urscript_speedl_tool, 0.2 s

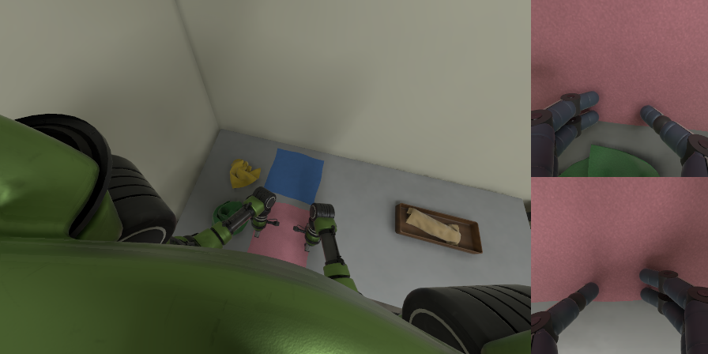R 198 961 115, 0 100 0, 25 0 97, 43, tips 0 -31 145, 12 29 146, -12 30 147. L -25 962 175, 0 100 1, -26 1 -96, 44, tips 0 31 145, 12 -30 147, -12 -29 147. Base. Head 18 66. Camera 1783, 0 91 41, 100 0 0

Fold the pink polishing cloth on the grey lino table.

speedl(in_tool([-0.001, -0.001, 0.003, 0.00, 0.00, 0.00]), a=5) # right
rq_move(167) # right
set_thumb([0.000, 0.000, 0.000]) # right
set_index([0.000, 0.000, 0.000]) # right
set_middle([0.000, 0.000, 0.000]) # right
speedl(in_tool([0.000, 0.000, 0.000, 0.00, 0.00, 0.00]), a=5) # left
rq_move(166) # left
set_thumb([0.000, 0.000, 0.000]) # left
set_index([0.000, 0.000, 0.000]) # left
set_middle([0.000, 0.000, 0.000]) # left
set_base([0.000, 0.000, 0.00])
set_head([0.00, 0.00])
